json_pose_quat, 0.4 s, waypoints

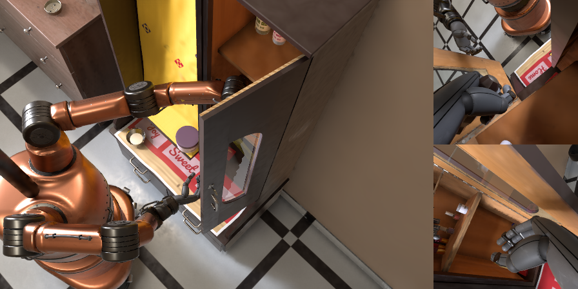R 512 57 914, 28 96 8, 86 -21 -46, 13, tips 12 27 104, 18 52 105, 3 52 105, -11 53 103. L 636 224 997, 37 38 -85, 48 70 53, 0, tips 27 -55 87, 19 -33 58, 4 -30 57, -6 -24 60. Camera 537 -463 2425, 3 39 -92, 100 -1 3
{"right": {"position": [0.512, 0.057, 0.914], "rotation": [0.568, -0.623, -0.265, -0.468], "gripper": 0.013, "thumb": [0.012, 0.027, 0.104], "index": [0.018, 0.052, 0.105], "middle": [0.003, 0.052, 0.105], "ring": [-0.011, 0.053, 0.103]}, "left": {"position": [0.636, 0.224, 0.997], "rotation": [0.124, 0.294, 0.915, 0.249], "gripper": 0.000, "thumb": [0.027, -0.055, 0.087], "index": [0.019, -0.033, 0.058], "middle": [0.004, -0.030, 0.057], "ring": [-0.006, -0.024, 0.060]}}

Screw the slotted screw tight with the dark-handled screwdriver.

{"right": {"position": [0.513, 0.057, 0.914], "thumb": [0.012, 0.026, 0.105], "middle": [0.003, 0.052, 0.106]}, "left": {"position": [0.636, 0.225, 0.996], "rotation": [0.121, 0.293, 0.915, 0.249], "thumb": [0.026, -0.070, 0.073], "index": [0.019, -0.033, 0.051], "middle": [0.004, -0.033, 0.053], "ring": [-0.006, -0.023, 0.060]}}
